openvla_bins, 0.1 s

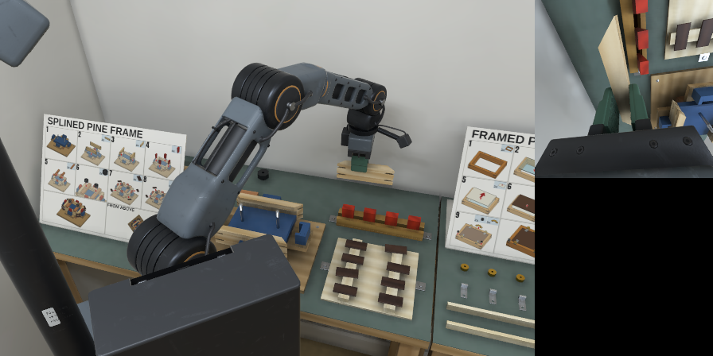R 230 -36 1185, 5 79 62, -28 60 -75, 17. Base. Camera 882, -4 -79 -61

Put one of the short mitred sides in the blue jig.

124 112 114 127 122 125 0 128 128 128
